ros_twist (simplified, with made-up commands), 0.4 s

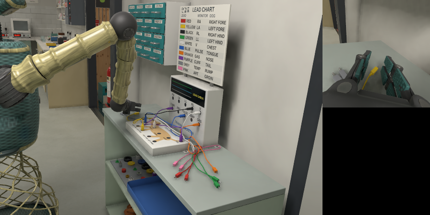R 745 65 812, 71 63 -33, 66 -75 0, 38. Base. Camera 55 -1498 1328, 47 84 -29, 88 -48 4

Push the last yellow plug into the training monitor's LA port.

twist: {linear: {x: 0.008, y: 0.009, z: -0.017}, angular: {x: -0.01, y: -0.02, z: -0.17}}
gripper: {position: 0.028}
cmd_vel: {linear: {x: 0.000, y: 0.000}, angular: {z: 0.000}}
